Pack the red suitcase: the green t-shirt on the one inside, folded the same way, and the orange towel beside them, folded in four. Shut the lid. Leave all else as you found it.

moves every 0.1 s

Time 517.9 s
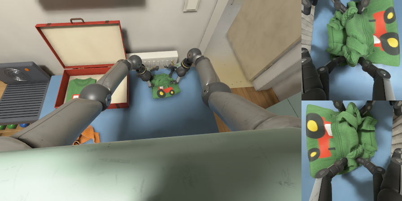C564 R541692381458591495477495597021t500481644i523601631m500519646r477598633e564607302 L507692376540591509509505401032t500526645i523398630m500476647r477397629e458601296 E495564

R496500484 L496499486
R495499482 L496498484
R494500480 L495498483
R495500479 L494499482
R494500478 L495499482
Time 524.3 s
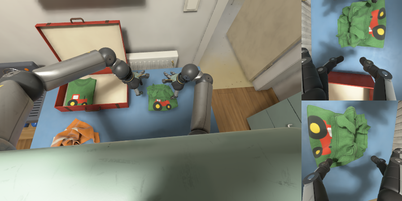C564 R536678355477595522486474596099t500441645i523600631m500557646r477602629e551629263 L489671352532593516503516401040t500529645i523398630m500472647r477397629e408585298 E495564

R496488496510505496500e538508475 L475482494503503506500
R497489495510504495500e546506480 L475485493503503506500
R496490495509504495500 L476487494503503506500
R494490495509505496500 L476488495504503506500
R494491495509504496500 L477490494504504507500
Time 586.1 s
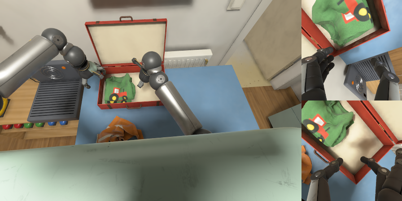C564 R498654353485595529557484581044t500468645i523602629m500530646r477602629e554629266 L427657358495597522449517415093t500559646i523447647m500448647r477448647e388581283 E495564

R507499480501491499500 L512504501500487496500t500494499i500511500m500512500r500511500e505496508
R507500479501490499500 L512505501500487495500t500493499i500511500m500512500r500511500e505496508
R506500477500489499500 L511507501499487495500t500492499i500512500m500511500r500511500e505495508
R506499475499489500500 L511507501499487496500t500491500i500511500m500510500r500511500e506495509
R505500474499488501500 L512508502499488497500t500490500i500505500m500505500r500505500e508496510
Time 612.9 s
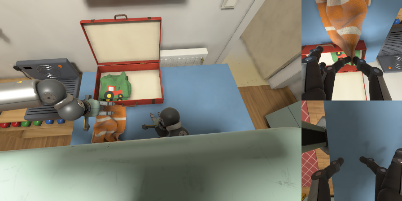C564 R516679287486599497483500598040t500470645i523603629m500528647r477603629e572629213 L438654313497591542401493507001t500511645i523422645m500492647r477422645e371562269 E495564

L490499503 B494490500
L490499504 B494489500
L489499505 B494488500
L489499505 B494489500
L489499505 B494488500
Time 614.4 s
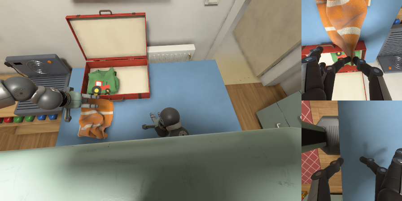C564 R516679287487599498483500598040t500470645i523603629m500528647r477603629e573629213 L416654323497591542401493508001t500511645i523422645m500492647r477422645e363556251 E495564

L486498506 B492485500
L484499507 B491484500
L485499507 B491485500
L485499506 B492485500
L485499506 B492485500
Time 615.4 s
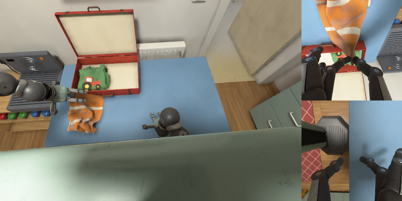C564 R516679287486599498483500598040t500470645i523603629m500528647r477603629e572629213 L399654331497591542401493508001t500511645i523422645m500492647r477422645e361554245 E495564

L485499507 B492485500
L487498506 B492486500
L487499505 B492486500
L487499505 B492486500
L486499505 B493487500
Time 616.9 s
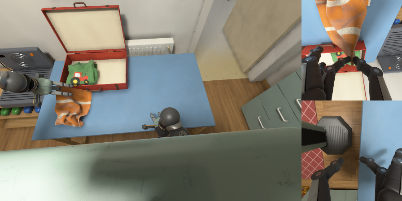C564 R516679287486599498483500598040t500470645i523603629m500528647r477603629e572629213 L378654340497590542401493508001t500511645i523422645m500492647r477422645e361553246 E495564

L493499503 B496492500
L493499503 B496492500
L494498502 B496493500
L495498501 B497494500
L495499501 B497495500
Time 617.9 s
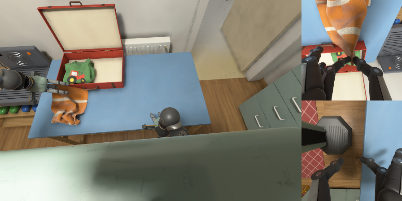C564 R516679287486599498483500598040t500470645i523603629m500528647r477603629e572629213 L372654342497591542401493508001t500511645i523422645m500492647r477422645e362553247 E495564

hold
hold
hold
hold
L501498498
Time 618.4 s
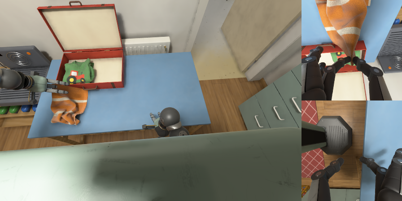C564 R516679287486599498483500598040t500470645i523603629m500528647r477603629e573629213 L372654343497591542401493508001t500511645i523422645m500492647r477422645e362553247 E495564

L501493493501499500500
L500487488502499500500
L501483484503499500500
L501481483503498499500
L500479483504498499500
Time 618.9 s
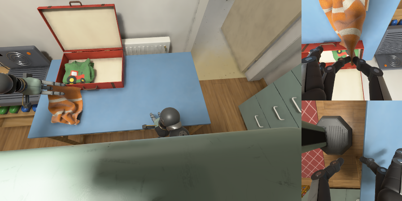C564 R516679287486599498483500598040t500470645i523603629m500528647r477603629e573629213 L371647336496589546400494505001t500511645i523422645m500492647r477422645e360551237 E495564

L500477486504498499500
L501474490504497499500
L503472494504497499500
L504468496504497499500
L505466497504497499500
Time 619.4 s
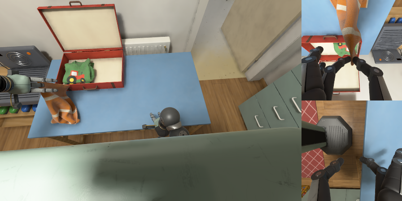C564 R516679287486599497483500598040t500470645i523603629m500528647r477603629e573629213 L372632332495585553400495499001t500511645i523422645m500492647r477422645e360548225 E495564

L507464498505497498500
L509463499505497498500
L510462499505496498500
L511463498505496498500
L512464498505497498500
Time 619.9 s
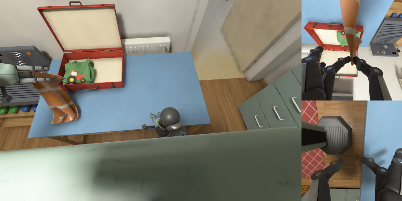C564 R516679287486599498483500598040t500470645i523603629m500528647r477603629e572629213 L376614332495580559400499493001t500511645i523422645m500492647r477422645e361546218 E495564

L512466499504497498500
L514468500504497498500e500502498
L516469502504498498500e500502502
L516471503503498498500e499500506
L517472504503498499500e498498510
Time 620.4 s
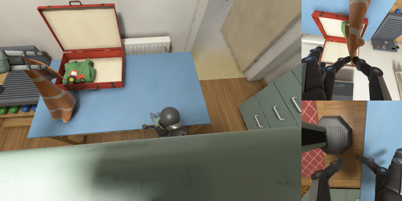C564 R516679287486599498483500598040t500470645i523603629m500528647r477603629e573629213 L384595333495576565401503488001t500511645i523422645m500492647r477422645e361545217 E495564

L518474505503498499500e497499511
L517476505503498498500
L517479505502498498500
L516481504502498499500
L515483504
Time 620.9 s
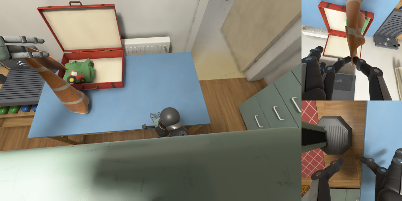C564 R516679287486599498483500598040t500470645i523603629m500528647r477603629e572629213 L392585336494573568401506485001t500511645i523422645m500492647r477422645e360545224 E495564

L513485503502499499500
L508491501
hold
hold
hold
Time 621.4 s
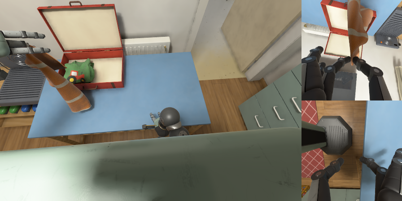C564 R516679287486599498483500598040t500470645i523603629m500528647r477603629e573629213 L395582337494572569402508484001t500511645i523422645m500492647r477422645e360544228 E495564

hold
hold
hold
hold
hold
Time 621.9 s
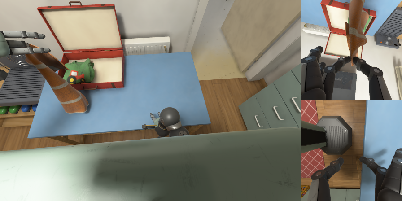C564 R516679287486599498483500598040t500470645i523603629m500528647r477603629e572629213 L395582337494572569402508484001t500511645i523422645m500492647r477422645e360544227 E495564

hold
hold
hold
hold
hold
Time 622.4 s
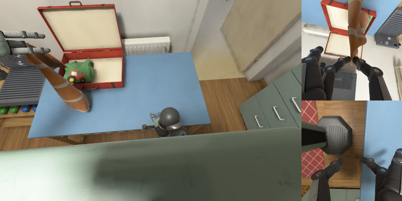C564 R516679287486599498483500598040t500470645i523603629m500528647r477603629e572629213 L395582337494572569402508484001t500511645i523422645m500492647r477422645e360544227 E495564

hold
hold
hold
hold
hold
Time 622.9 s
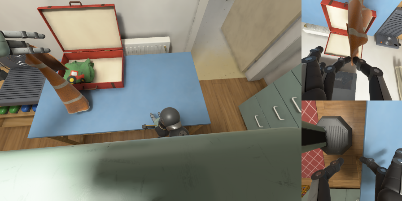C564 R516679287486599498483500598040t500470645i523603629m500528647r477603629e572629213 L395582337494572569402508484001t500511645i523422645m500492647r477422645e360544227 E495564

hold
hold
hold
hold
hold
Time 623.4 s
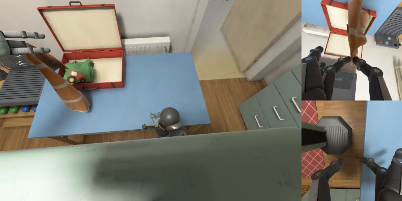C564 R516679287486599498483500598040t500470645i523603629m500528647r477603629e572629213 L395582337494572569402508484001t500511645i523422645m500492647r477422645e360544227 E495564

hold
hold
hold
hold
hold
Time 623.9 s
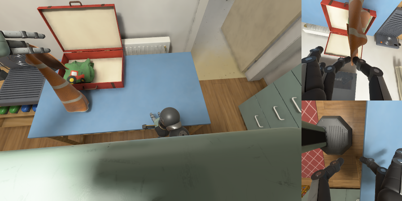C564 R516679287486599498483500598040t500470645i523603629m500528647r477603629e572629213 L395582337494572569402508484001t500511645i523422645m500492647r477422645e360544227 E495564

hold
hold
hold
hold
hold
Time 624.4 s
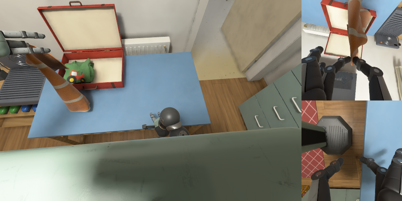C564 R516679287486599498483500598040t500470645i523603629m500528647r477603629e572629213 L395582337494572569402508484001t500511645i523422645m500492647r477422645e360544227 E495564

hold
hold
hold
hold
hold
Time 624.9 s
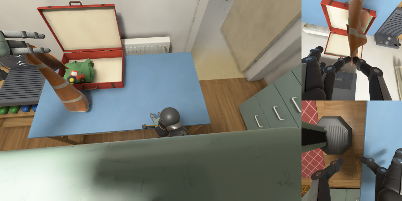C564 R516679287486599498483500598040t500470645i523603629m500528647r477603629e572629213 L395582337494572569402508484001t500511645i523422645m500492647r477422645e360544227 E495564

hold
hold
hold
hold
hold
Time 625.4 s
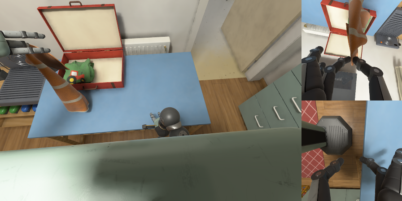C564 R516679287486599498483500598040t500470645i523603629m500528647r477603629e572629213 L395582337494572569402508484001t500511645i523422645m500492647r477422645e360544227 E495564

hold
hold
hold
hold
hold
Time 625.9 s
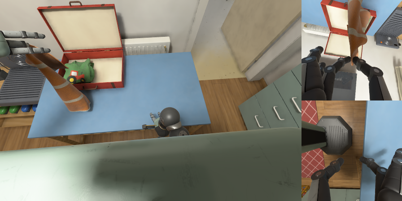C564 R516679287486599498483500598040t500470645i523603629m500528647r477603629e572629213 L395582337494572569402508484001t500511645i523422645m500492647r477422645e360544227 E495564

hold
hold
hold
hold
hold
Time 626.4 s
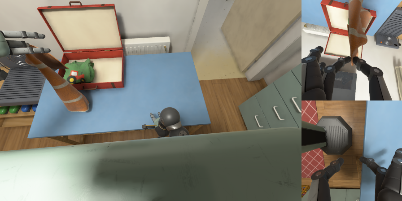C564 R516679287486599498483500598040t500470645i523603629m500528647r477603629e572629213 L395582337494572569402508484001t500511645i523422645m500492647r477422645e360544227 E495564

Re506501506
Re512502512
Re514503515
Re513503517
Re512503517
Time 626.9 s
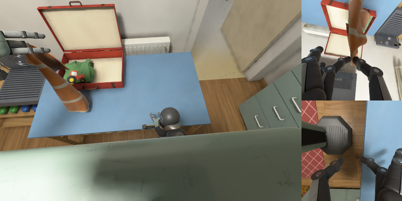C564 R516679287486599497483500598040t500470645i523603629m500528647r477603629e578630219 L395582337494572569402508484001t500511645i523422645m500492647r477422645e360544227 E495564

Re511502518
Re511502520
Re510502521
R503499501e508501517 L504498500
R505496504502500500500e506500507 L512494501
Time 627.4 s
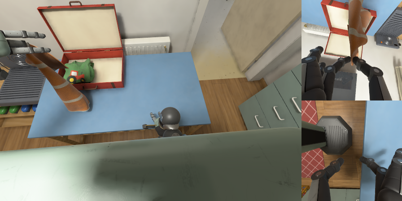C564 R516679287486599498483500598040t500470645i523603629m500528647r477603629e583630228 L395582337494572569402508484001t500511645i523422645m500492647r477422645e360544228 E495564

R508493506503501501500 L519491502501499500500
R510491508503501502500 L523489502502499500500
R510490510504501502500 L525488503
R511490511505502501500 L526489503502499500500
R512489513505502501500 L528490505502499499500
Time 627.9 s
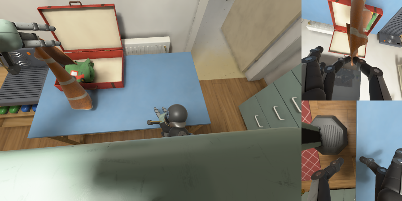C564 R521674294484599506485492599040t500470645i523603629m500528647r477603629e586630227 L408576339493570571402508483001t500511645i523422645m500492647r477422645e360541240 E495564

R514487514505501501500 L531489506502499499500
R514486515505501502500 L532489506502500500500e508484533
R515485517505501502500 L534490506502500500500e511475532
R516484519506502502500 L535491506503499499500e514472532
R518483522507503503500 L537493507503499499500e518469534
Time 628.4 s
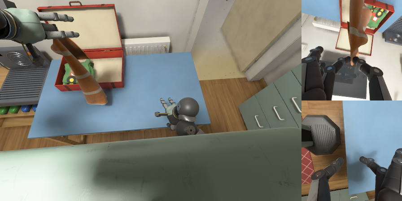C564 R529666304481597516488481598040t500470645i523603629m500528647r477603629e585629225 L425572343494567574402511482001t500511645i523422645m500492647r477422645e365531257 E495564

R520481524508503504500 L539493509503499499500e522467535
R521480525509503505500 L540493510504499499500e528464535
R522479527509503505500 L541494510504500500500e533462534
R522479528509503504500 L540494511504500500500e537460531
R521479528509503504500e469504512 L540496511504499499500e541460527
